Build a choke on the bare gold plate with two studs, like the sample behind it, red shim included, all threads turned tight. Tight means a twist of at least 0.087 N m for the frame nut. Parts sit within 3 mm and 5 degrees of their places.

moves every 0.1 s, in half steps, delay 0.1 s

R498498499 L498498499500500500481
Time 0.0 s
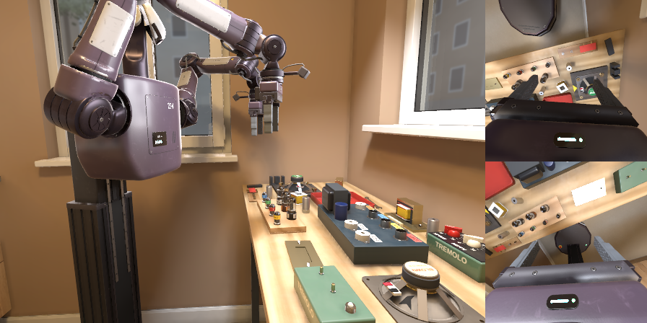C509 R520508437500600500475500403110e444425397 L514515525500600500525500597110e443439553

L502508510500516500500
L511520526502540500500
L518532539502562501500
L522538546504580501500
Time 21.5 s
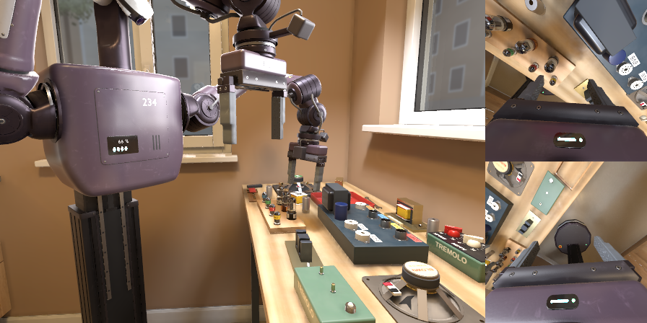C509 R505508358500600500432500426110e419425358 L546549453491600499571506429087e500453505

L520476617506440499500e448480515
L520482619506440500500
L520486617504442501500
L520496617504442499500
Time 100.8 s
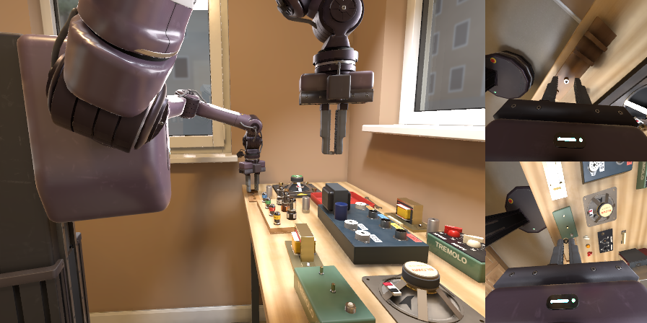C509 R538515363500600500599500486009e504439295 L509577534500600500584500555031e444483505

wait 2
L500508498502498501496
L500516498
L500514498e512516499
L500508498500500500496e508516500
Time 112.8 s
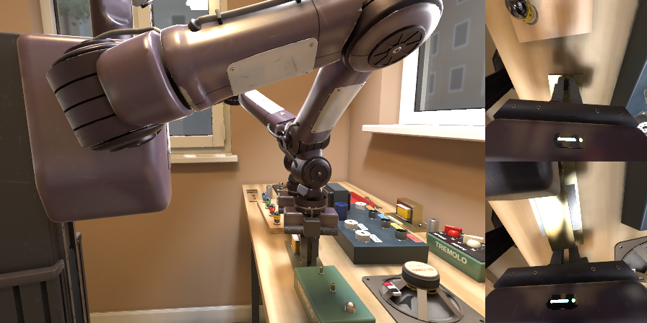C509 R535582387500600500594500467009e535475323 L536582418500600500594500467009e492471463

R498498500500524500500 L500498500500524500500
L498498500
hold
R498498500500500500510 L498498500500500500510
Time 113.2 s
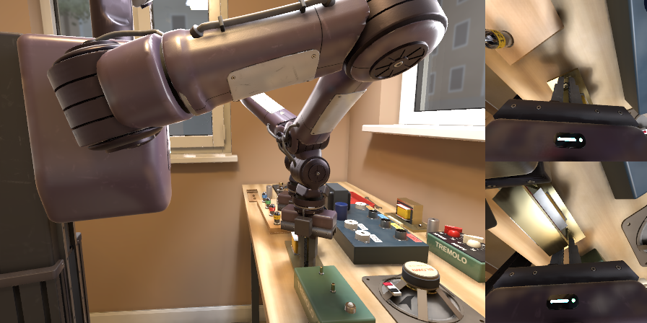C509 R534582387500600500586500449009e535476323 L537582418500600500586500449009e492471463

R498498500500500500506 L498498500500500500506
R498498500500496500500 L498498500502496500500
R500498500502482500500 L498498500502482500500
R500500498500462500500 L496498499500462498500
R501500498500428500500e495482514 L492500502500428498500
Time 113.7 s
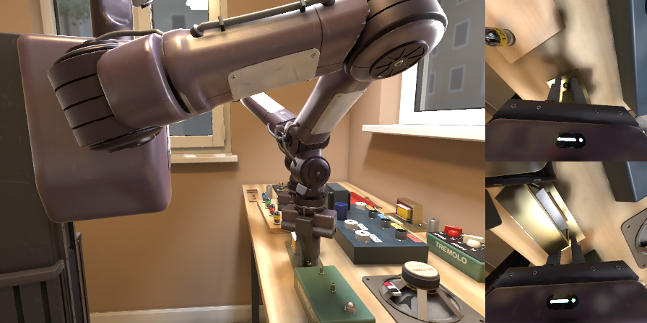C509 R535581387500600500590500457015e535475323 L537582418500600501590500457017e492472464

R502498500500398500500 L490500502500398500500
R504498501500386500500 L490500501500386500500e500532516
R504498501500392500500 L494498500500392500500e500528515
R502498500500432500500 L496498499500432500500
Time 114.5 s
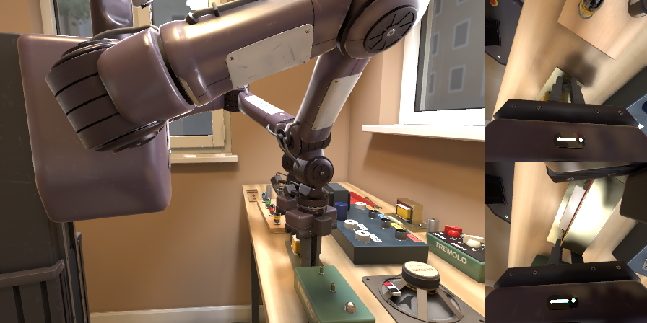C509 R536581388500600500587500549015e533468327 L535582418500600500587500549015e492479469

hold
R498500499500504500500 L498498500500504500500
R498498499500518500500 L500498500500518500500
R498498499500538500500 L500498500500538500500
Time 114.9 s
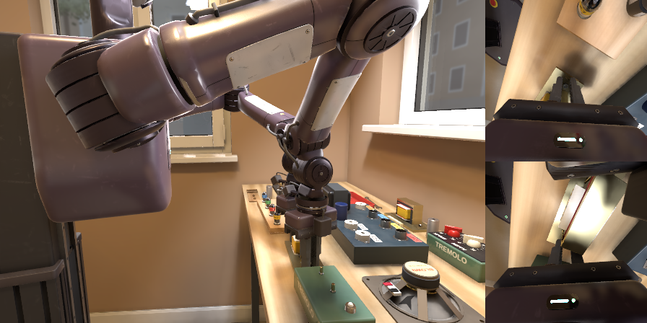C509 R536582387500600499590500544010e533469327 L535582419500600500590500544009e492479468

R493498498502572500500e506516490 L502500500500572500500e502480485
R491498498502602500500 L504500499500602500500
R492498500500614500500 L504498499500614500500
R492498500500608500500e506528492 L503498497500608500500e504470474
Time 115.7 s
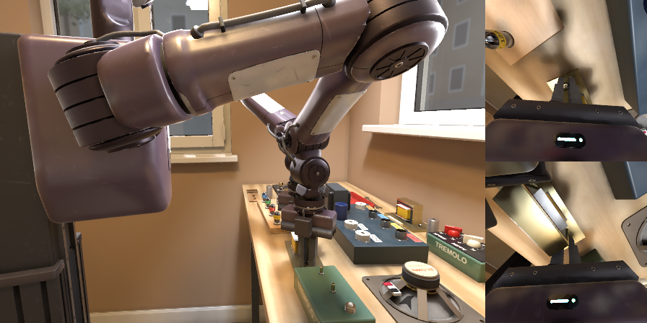C509 R534582387500600500586500449009e535476323 L537582419500600500586500449009e492470463

R498498499500500500510 L498498499500500500510
R498498499500500500506 L498498499500500498506
R500498498500496500500 L498498499500496498500
R500498498500482500500 L496498501500482500500
R500498498500464500500 L496498501500464500500
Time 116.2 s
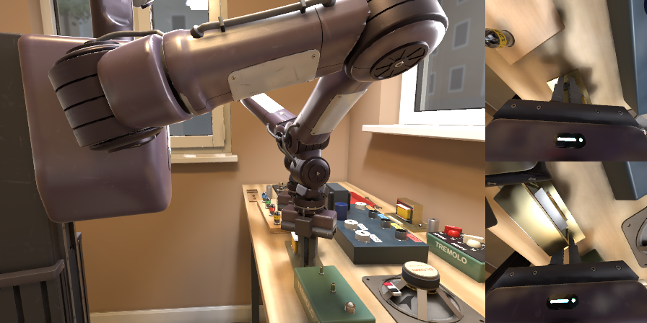C509 R535582387500600500589500454015e535475323 L536582418500600500589500454015e492471463

R502498500500430500500e496482509 L494500501500430500500
R504500499500398500500 L492500502500398500500
R504498501500384500500e492472518 L492500500500384500500e500532516
R503498503500390500500 L492498500500392500500e501530512
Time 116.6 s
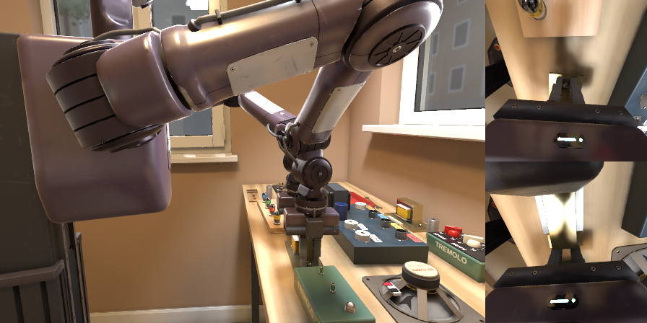C509 R536582387500600500598500520015e534470325 L535582418500600500598500521015e492477467

R502498501500432500500 L494498500500432500500e500518508
hold
hold
hold
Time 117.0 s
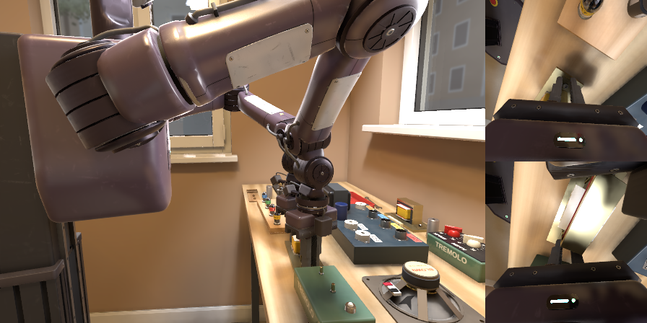C509 R536582387500600499587501549015e533468327 L535582419500600500587500549015e491479469

hold
R498498499502500500485 L498498500500500500485
R498498499502502500500 L498498500500502500500
R498500499500516498500 L500498498500518500500
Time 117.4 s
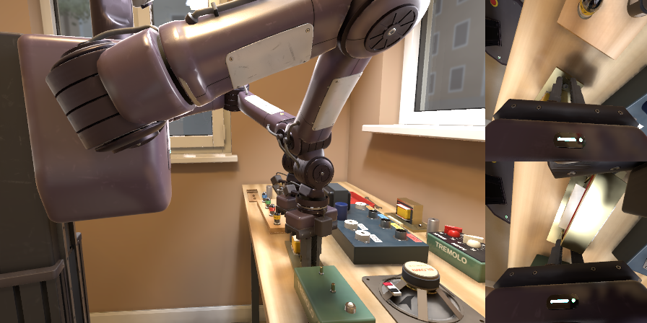C509 R536582387500600500588500548015e533468326 L535582419500600500588500548015e492479469

R496500499500538500500 L500500500500538500500
R494498500500572500500e505518497 L502500501500570500500
R492498500500602500500 L504500501500602500500
R492498502500614500500 L504500499500614500500e504470474
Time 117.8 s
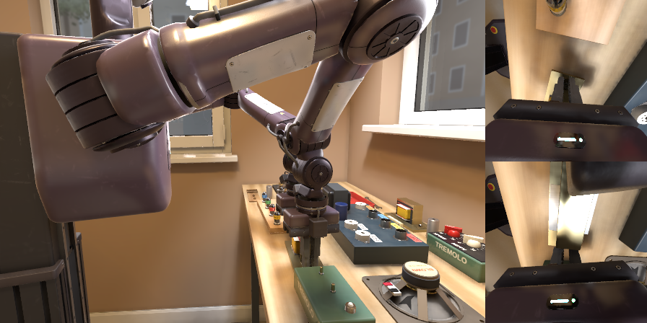C509 R535582387500600500600500499009e534472324 L536582419500600500600500499009e492475466

R492498502500608500500 L504500499500608500500
R494498501500568500500e504516499 L502498500500568498500
R498498500500524500500 L500498500500524498500
hold
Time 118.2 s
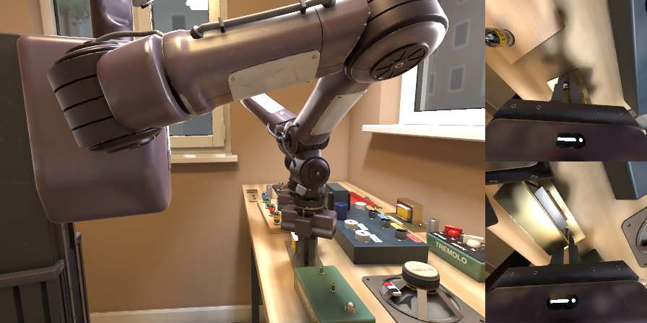C509 R534582387500600500586500449009e535476323 L537582418500600500586500449009e492471463

hold
R500498500500500500510 L498498500502500500510
R500498500500498500506 L498498500502496500506
R500498500500484500500 L498498500500482500500
R502498500500462500500 L496498501500462500500
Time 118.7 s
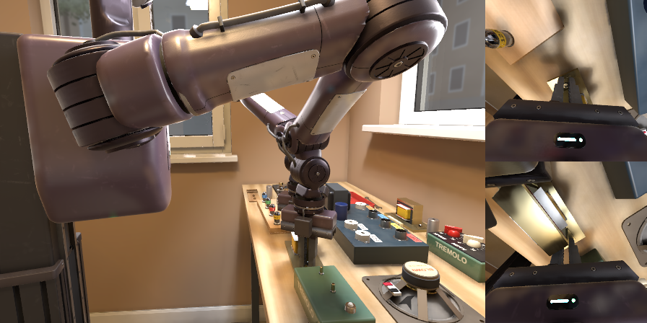C509 R534582387500600500587500451009e535475323 L537582418500600501587500451009e492471463

R502500500500428500500 L494498501500430498500
R501500498500398500500e493474514 L492500500500400498500e500528516
R502498500500384500500 L490500501500386500500e500530516
R502498501500390500500 L491500498500390500500e501528512
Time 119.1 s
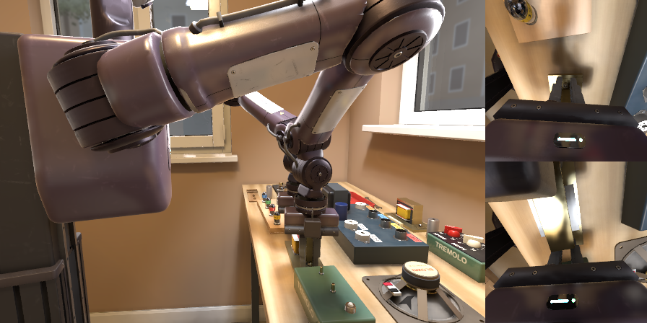C509 R535582387500600500600500509015e534470326 L536582419500600500600499509015e492476467

R502498501502432500500 L494500500500432500500e501520506
R500498500502476500500 L496498501500476500500
hold
hold
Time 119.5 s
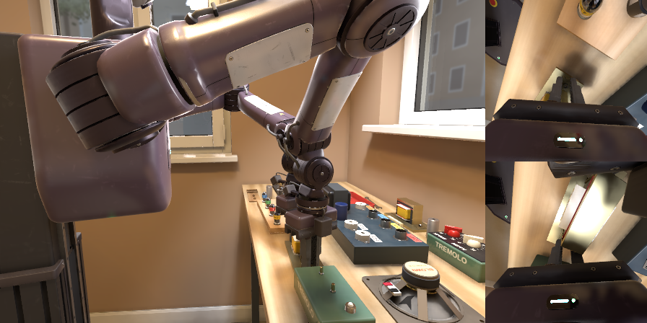C509 R536582387500600500587500549015e533468327 L535582419500600500587500549015e491479469

R498498500500502500485 L498500499500502500485
R498498500500504500500 L498500499500504500500
R498500499500518500500 L500500500500518500500
R496500499500538500500 L500498500500538500500
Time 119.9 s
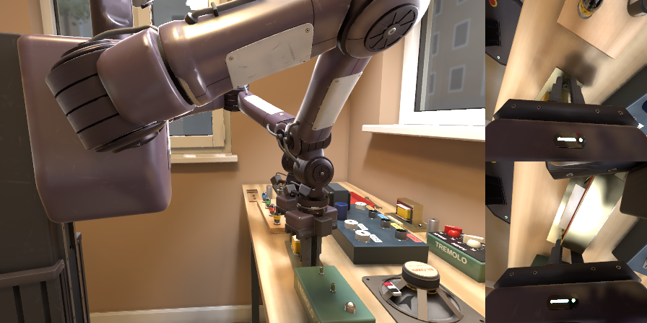C509 R536582387500600500589500546015e533469326 L535582418500600500589500546010e492478468

R493498498500572500500 L502498500500570500500
R492498500500602500500e508524492 L504498501500602500500e503472479
R492498500500614500500e507526494 L504498499500614500500
R492498502500608500500e507528494 L504498499500608500500
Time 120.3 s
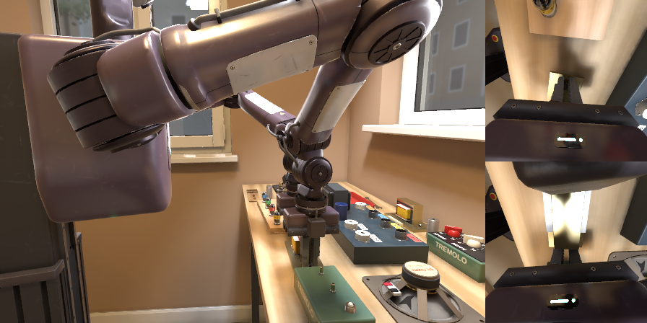C509 R535582387500600500599500488009e534473324 L536582419500600500599500488009e492473465

R494498501500568500500 L501498498500568500500
R498498500500524500500 L500498500500524500500
hold
L498498500
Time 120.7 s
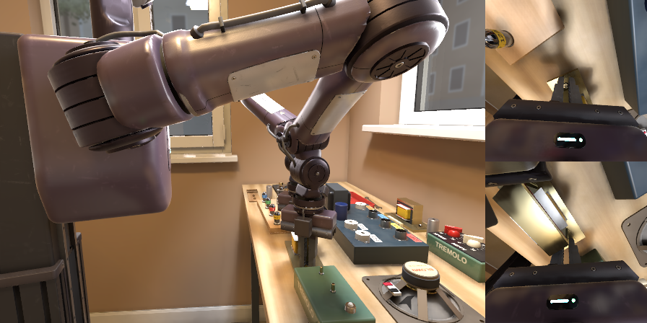C509 R534582387500600500586500449009e535476323 L537582418500600500586500448009e492471463

R500498500500500500510 L498498500500500500510
R498498499500500500506 L498498500500500500506
R500498498500496500500 L498498500500496500500
R500498498500482500500 L498498500500482500500
R500498500500462500500 L496498499500462498500
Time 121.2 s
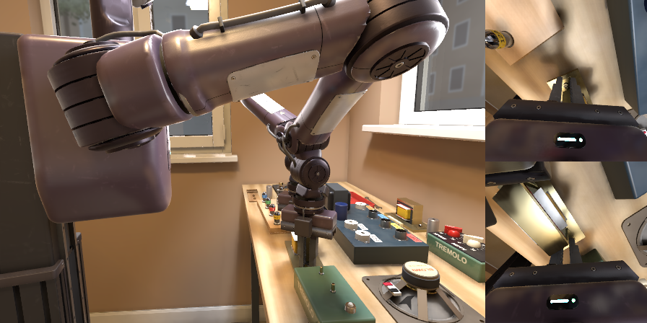C509 R535582387500600500589500453015e535475323 L537582418500600500589500454018e492471463

R500500500500428500500e496482516 L492498502501428498500
R502500500500398498500 L490500502500400500500
R504498499500386498500 L490500501500386500500e500532516
R504498501500392500500 L492500500500390500500e501530512
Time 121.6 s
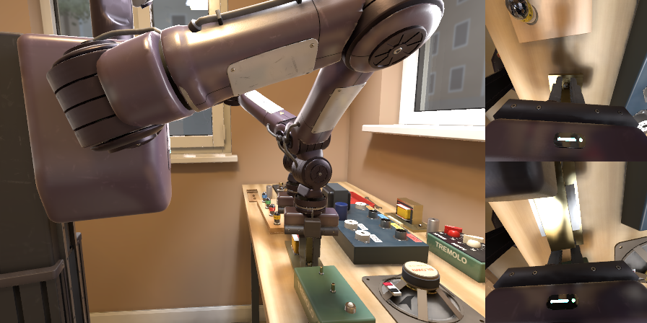C509 R535582387500600500600500509015e534471325 L536582419500600500600500509015e492477467

R502498501500432500500 L496498499500432500500e501518506
R500498500500476500500 L498498499500476500500
hold
R498498499
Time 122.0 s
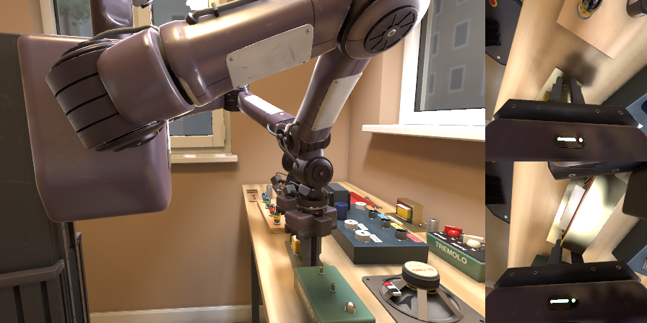C509 R536582387500600500587500549015e533468327 L535582419500600500587500549015e492479469

R498498499500500500485 L498500500500502500485
hold
R498500500500504500500 L498498500500504500500
R498500500500518500500 L498498499500516500500
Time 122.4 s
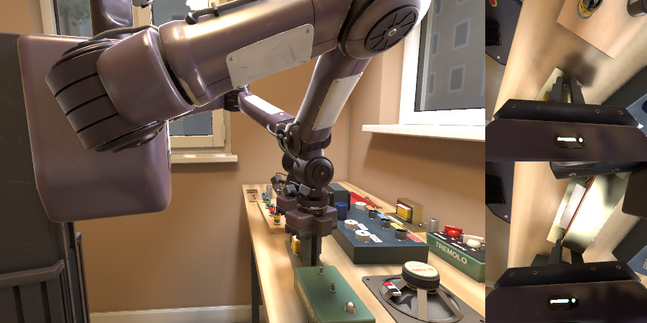C509 R536582387500600500587500549015e533468327 L535582419500600500588500548015e492479469

R496498499500538500500 L500498500500536500500
R493498498500572500500e504516493 L502498500500572500500
R491498498500602500500 L504498499500602500500
R492498500500614500500 L504498499500614500500e504468474
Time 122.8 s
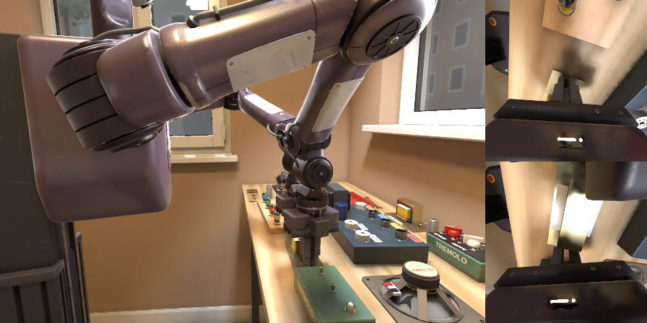C509 R535582387500600500600500509009e534472324 L536582419500600500600500510009e492475467

R492498500500608500500 L503498497500610500500
R494498501500568500500 L501498498500568500500
R498498500500524500500 L500498498500524500500
hold
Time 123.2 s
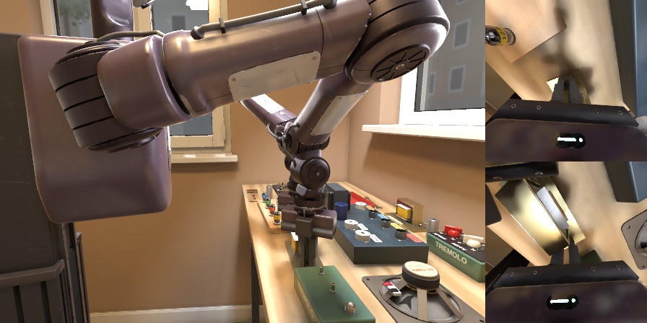C509 R534582387500600500586500449009e535477323 L537582418500600500586500449009e492471463

hold
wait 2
R498498499500500500510 L498498499500498500510
R500498498500496500506 L498498499500496500506
R500498498500482498500e498490509 L496498501500482500500
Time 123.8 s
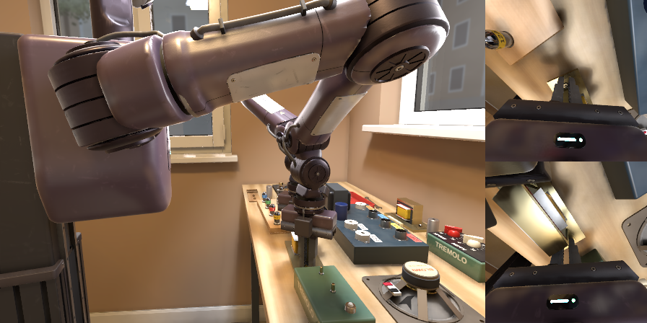C509 R534582387500600500586500449009e535476322 L537582419500600500586500449009e492471463

R500498498500464498500 L496498501500462498500
R501498498500430500500 L494498501500428500500
R504500499500398500500e493476514 L492500500500400500500e502528514
R504498501500384500500 L492500500500386500500e500526515
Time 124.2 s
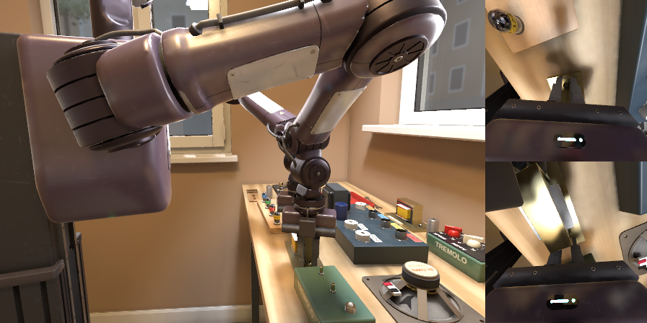C509 R535582387500600500599500487015e534472324 L536582418500600500599500488015e492475466

R502498501500390500500 L492498500500392500500
R502498501500432500500 L494498500500432500500
hold
L498500499500496500500
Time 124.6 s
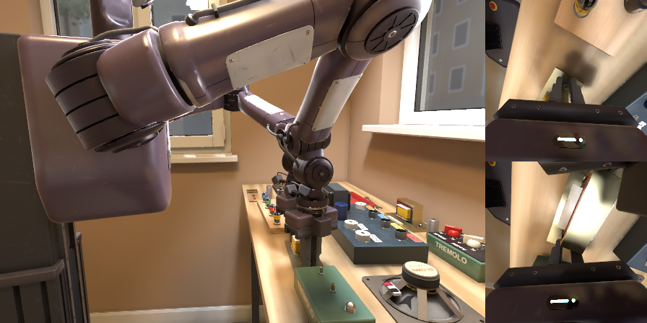C509 R536582388500600500587500549015e533468327 L535582418500600500587500549015e491479469

hold
hold
R496498499500500500485 L498498500502502500485
R496498499500502500500 L498498500502504500500
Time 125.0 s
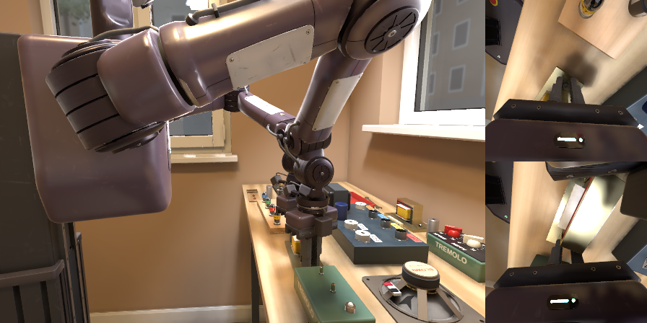C509 R536582387500600500587500549015e533469327 L535582418500600500587500549015e492479468

R498500499500518500500 L498498500500518500500
R498500499500538500500 L500498500500538500500
R493500498500572500500e505516495 L502498501500570500500
R491500498500602500500 L504498501500600500500
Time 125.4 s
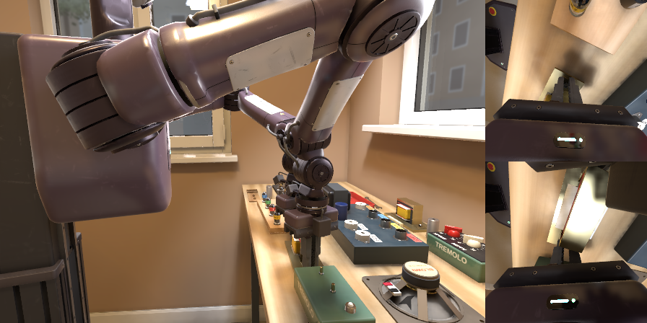C509 R536581387500600500596500529009e534470325 L535582419500600501596500529009e492477467

R492500500500614500500 L504498499500614500500e504466474
R492500500500608500500 L504498499500610500500
R494500501500568500500 L502498500500568500500
L500498500500524500500
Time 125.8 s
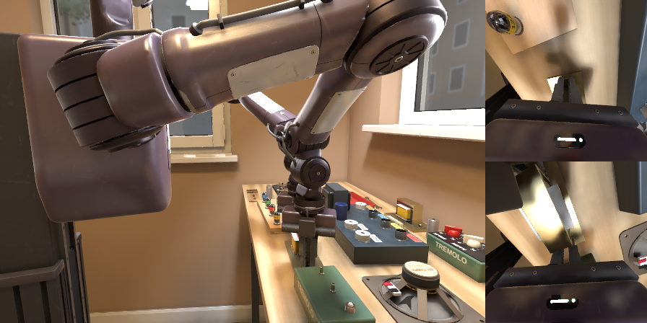C509 R534582387500600500588500453009e535476323 L537582418500600500588500452009e492471463

R498500499500504500500 L498498500
hold
hold
R498500499500498500510 L498498500500500500510
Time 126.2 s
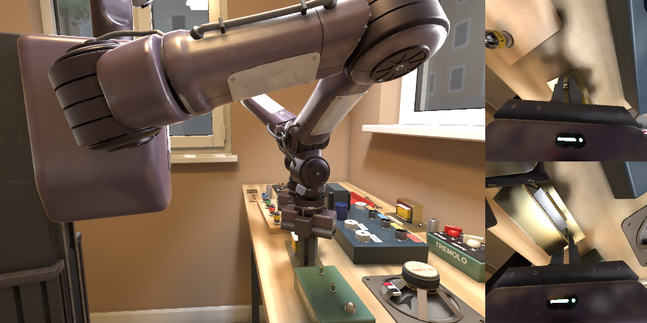C509 R534582387500600500586500448009e535476322 L537582418500600500586500449009e492471463

R500500498500496500506 L498498500500496500506
R500500498500482500500 L496498501500482500500
R500500498500462500500e497488511 L496498501500462500500
R502498501500430500500 L494498501500428500500
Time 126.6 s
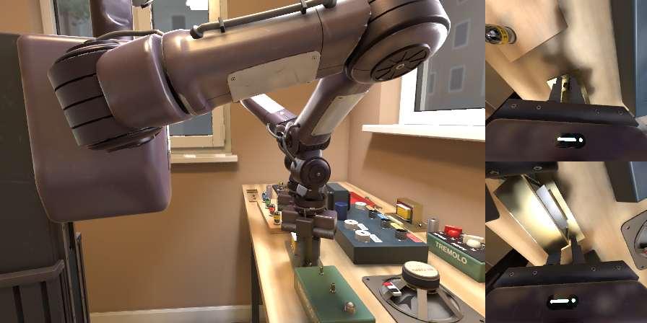C509 R535582387500600500592500462018e535475323 L536582419500600500592500462015e492472464

R504498499500400500500 L492498500500400498500e500528516
R504498501500386500500 L490500501500386498500e500530516
R502498501500390500500 L491500498500392500500e501530512
R502498501500432500500 L494500500500432500500
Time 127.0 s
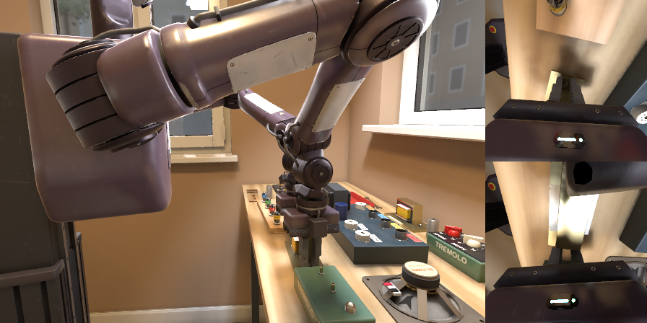C509 R536582387500600500592500539015e533469326 L535582419500600500592500539015e492478468

R500498500500476500500 L498498500500476500500
hold
L498500499
hold
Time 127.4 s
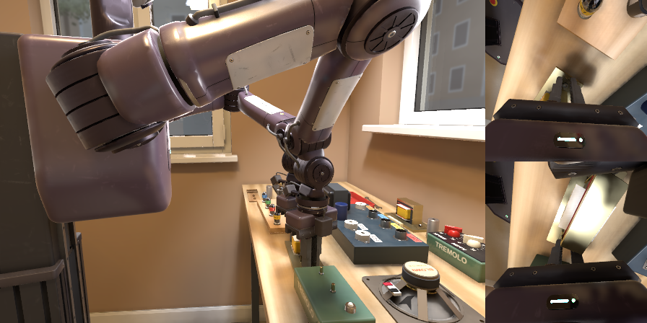C509 R536582387500600500587500549015e533469327 L535582419500600500587500549015e491479469

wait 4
R498498499500500500485 L498498499500500500485
R498498500500504500500 L498498499500502500500
R496498501500518498500 L498498500500516500500
R496500499500536498500 L500500500500538500500
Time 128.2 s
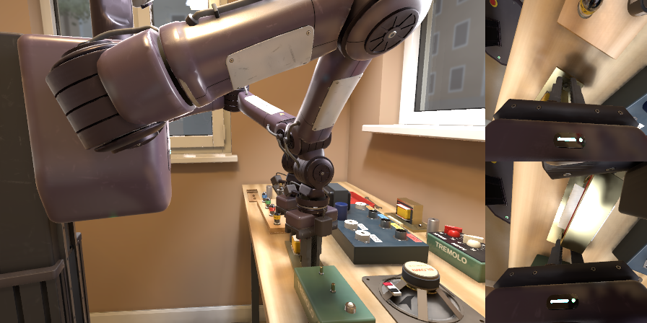C509 R536582387500600499590500543015e533469327 L535582419500600500590500544015e491479469

R493500498502570500500e505516488 L502500500500572500500
R493498498502602500500 L504498499500602500500
R492498500500614500500 L504498499500614500500e504472476
R492498500500608500500 L503498497500608500500
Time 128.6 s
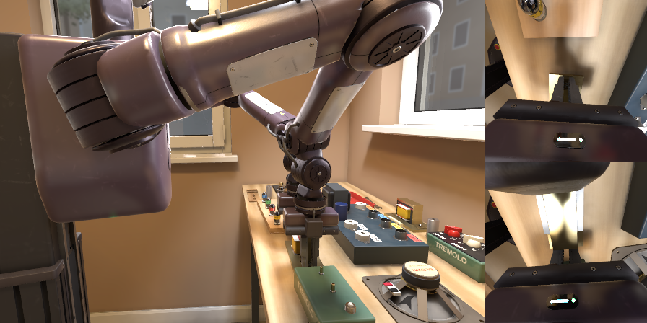C509 R535582387500600500597499477009e535474324 L536582419500600500597500477009e492474465

R494498500500568500500 L500498498500568500500
R498498499500524500500 L498498499500524500500
R498498499e499496504
hold
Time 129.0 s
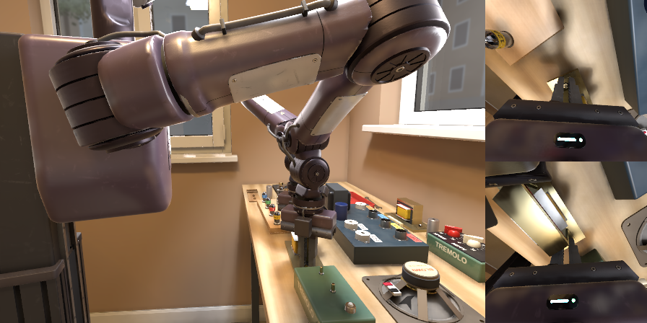C509 R534582387500600500586500449009e535476323 L537582418500600500586500448009e492472463

R498498499500500500500
R498498499500500500510 L496498499500500500510
R498498499500500500506 L496498499500500500506
R498498499500496500500 L496498499500496500500
R500498498500482500500 L496498499500482500500
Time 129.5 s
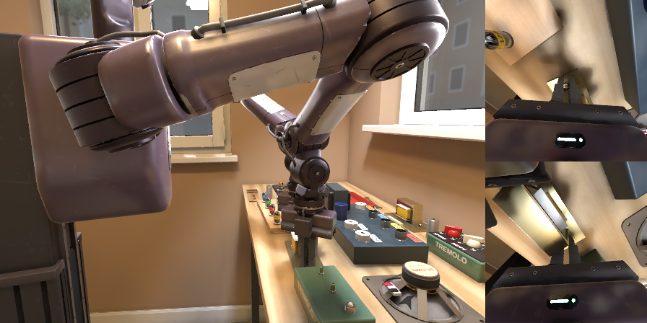C509 R534582387500600500586500450018e535476323 L537582418500600500586500449011e492472464

R500498498500462500500 L496498501500462500500e501508504
R502498500500430500500 L495500503500428500500
R504500499500400500500e494476516 L492500502500398500500
R505500503500384500500 L492500500500384500500
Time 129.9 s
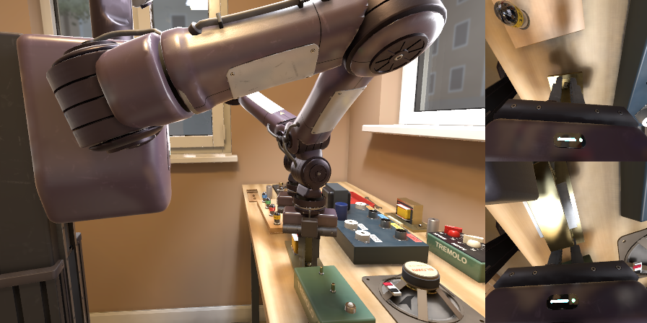C509 R535582387500600500600500498015e534472324 L536582418500600500600500498015e492475467

R504498501500390500500 L492500500500390500500e501530512
R502498500500432500500 L494498500500432500500
R500498500500476500500 L498498499502476500500
hold
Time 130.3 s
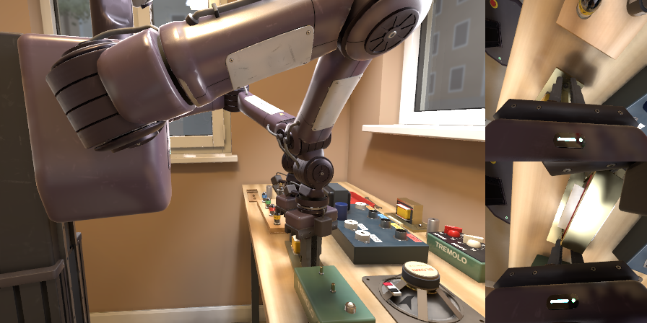C509 R536582387500600500587500549015e533469327 L535582419500600500587500549015e492479469

R498498499
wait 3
L498498500
hold
hold
R498500500500500500485 L498498500500500500485
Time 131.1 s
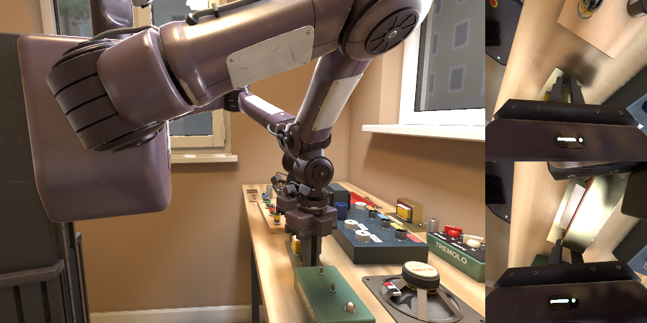C509 R536582387500600500587500549015e533469326 L535582419500600501587500549015e492479468

R498500500500504500500 L498498500500504500500
R498498499500518500500 L498498500500518498500
R496498499500536498500 L500498500500536500500
R494498500500570498500e505516495 L502498500500570500500
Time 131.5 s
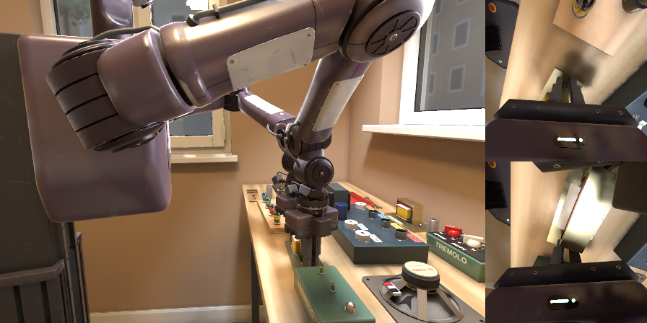C509 R536582387500600500593500536009e534470326 L535582419500600501593500536010e492478468

R492498500500602500500 L504498499500602500500
R492498500502616500500e507528488 L505498497500616500500e504468476
R492498502502610500500e506524492 L503498497500610500500
R494498501500568500500 L501498498500568500500
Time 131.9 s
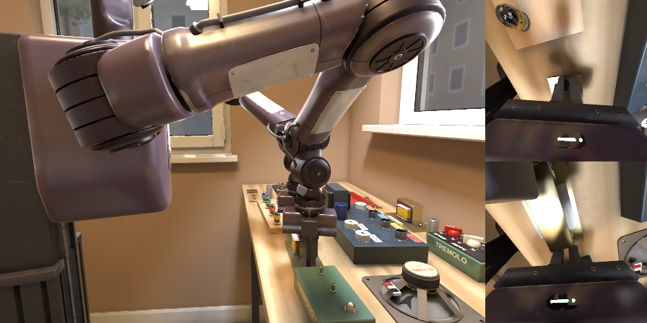C509 R535582387500600500591500458009e535475323 L537582419500600501591500458009e492472464

R498498500 L498498499
R498498500500504500500 L496498499498504500500
hold
hold
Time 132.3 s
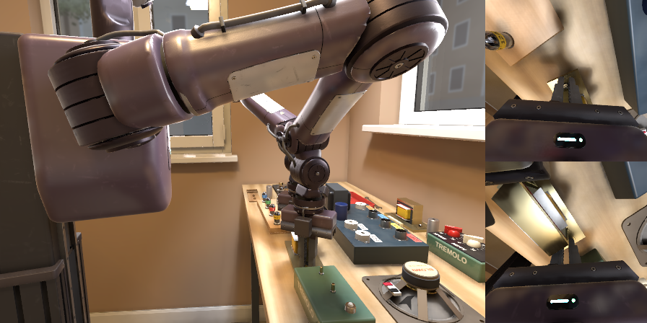C509 R534582387500600499586500448009e535476323 L537582419500600500586500448009e492471463

R500498500502498500510 L496498499500498500510
R500498500502496500506 L496498499500496500506
R500498500500484500500 L496498499500482500500
R502498500500462500500 L494498500500462500500
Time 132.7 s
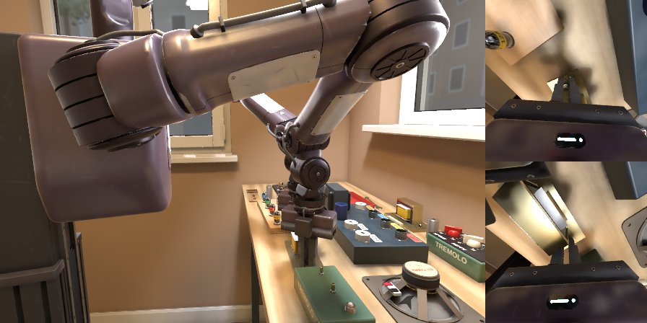C509 R535582387500600500588500453013e535476323 L537582419500600501588500453011e492471464

R501498498500428500500 L492498500500428500500
R501500498500398500500e494474516 L492500500500396500500e500528516
R504498501500384500500 L492500502500384500500e499532519
R504498501500390498500 L492498500500390498500e498530517
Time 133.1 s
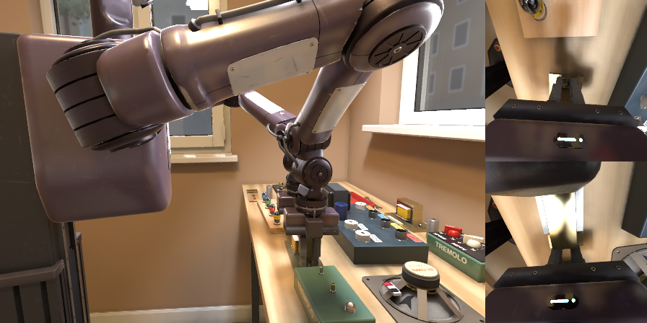C509 R536582387500600500598500521015e534470326 L535582419500600501598500520015e492477467

R502498501500432498500 L496498499500432498500
R498498500500476500500 L498498499500476500500
hold
hold
